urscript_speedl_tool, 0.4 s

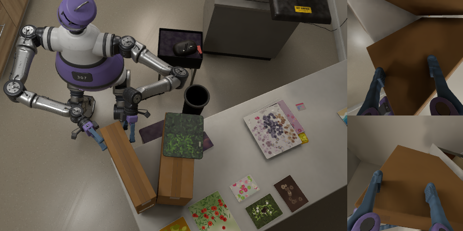R -228 1394 444, 68 -1 -73, 1 100 -1, 100. L -105 1382 496, -9 78 -62, 39 -54 -74, 100. Camera 1671, 8 91 40, 100 -9 0

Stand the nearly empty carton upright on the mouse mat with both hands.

speedl(in_tool([0.001, -0.024, 0.001, 0.00, 0.00, 0.00]), a=5) # right
rq_move(0) # right
speedl(in_tool([-0.008, 0.013, -0.016, 0.00, 0.00, 0.00]), a=5) # left
rq_move(0) # left
